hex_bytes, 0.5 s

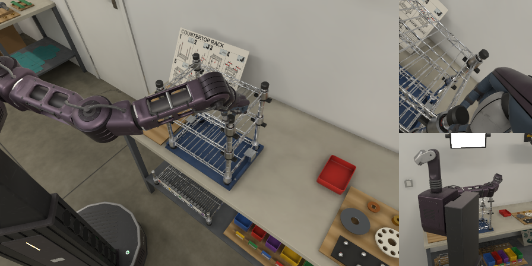R 59 549 520, 0 100 0, 63 0 78, 14, tips 12 20 104, 13 54 105, 5 38 53, -8 35 48, -18 34 44. Base. Camera 934, -5 76 64, 100 6 0

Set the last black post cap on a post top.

80180386C800800800D427F277E8137F287281C800800800800800800800800800800800800
